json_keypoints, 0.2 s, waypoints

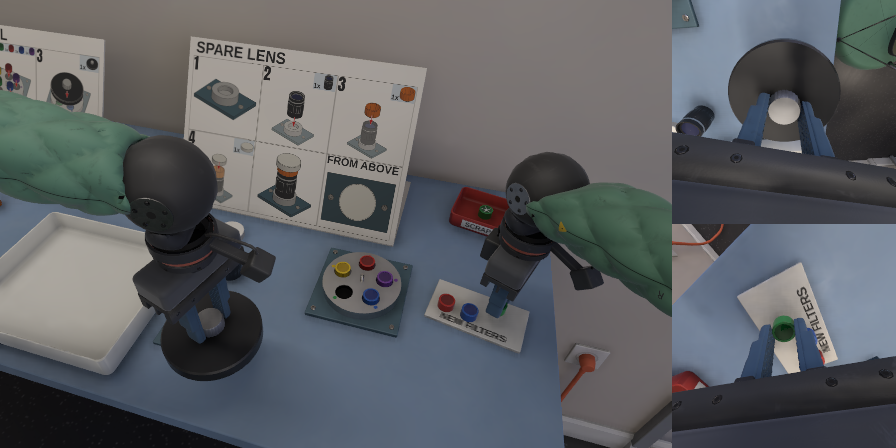R 806 -170 45, 0 0 -100, -98 21 0, 23. L 549 143 116, 0 0 -100, -100 10 0, 32. Camera 328 -138 585, 65 33 -69, 46 -89 1
{"right": {"points": [806.2, -169.6, 165.0, 827.1, -174.3, 44.9, 784.6, -165.1, 45.1]}, "left": {"points": [549.0, 143.6, 235.8, 523.0, 145.9, 115.7, 575.3, 140.8, 115.8]}}

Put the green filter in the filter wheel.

{"right": {"points": [801.5, -157.0, 201.8, 811.4, -159.3, 81.8, 791.4, -155.1, 81.8]}, "left": {"points": [549.5, 144.2, 236.2, 527.5, 146.1, 116.3, 570.3, 142.2, 116.1]}}
